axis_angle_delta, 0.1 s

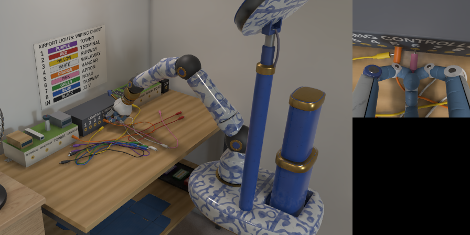R 692 20 24, 49 7 -87, -35 -90 -27, 10, tips 0 -7 130, 8 9 130, 18 -10 96. Base. Camera -497 1293 960, 49 -74 -46, -82 -57 4

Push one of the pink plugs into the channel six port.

position: 0.7 0.1 0.0; rotation: 0.38 0.01 0.92 5.4; gripper: 0.8; thumb: 0.0 0.1 -0.1; index: 0.0 -0.4 -0.1; middle: -0.1 0.0 0.0
base: 0.0 0.0 0.0
